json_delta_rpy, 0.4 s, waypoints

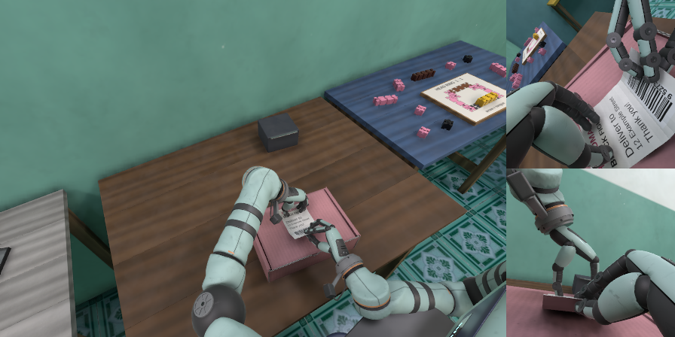R 399 -75 108, 82 16 -54, 52 -58 62, 0, tips 12 34 104, 19 41 105, 4 49 104. L 480 -98 92, 0 0 -100, 21 98 0, 28, tips 11 -18 104, 18 -59 105, 3 -59 105. Base. Camera 190 229 768, 55 -37 -75, -61 -79 -5

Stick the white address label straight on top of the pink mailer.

{"right": {"position": {"x": 1.0, "y": 0.5, "z": 0.1}, "rotation": {"roll": 0.1, "pitch": 0.1, "yaw": 0.0}, "thumb": {"thumb_x": 3.8, "thumb_y": 6.7, "thumb_z": -2.2}, "index": {"index_x": -1.1, "index_y": -4.3, "index_z": -1.4}, "middle": {"middle_x": 0.0, "middle_y": -2.3, "middle_z": -0.8}}, "left": {"position": {"x": -0.2, "y": 0.8, "z": -6.2}, "rotation": {"roll": 0.0, "pitch": 0.2, "yaw": 0.0}, "grip": 0.14, "thumb": {"thumb_x": 1.7, "thumb_y": -7.2, "thumb_z": -1.4}, "index": {"index_x": 0.1, "index_y": 3.8, "index_z": -0.5}, "middle": {"middle_x": 0.2, "middle_y": 2.0, "middle_z": -0.6}}, "base": {"forward": 0.1, "left": 0.2, "turn_left": 0.0}}
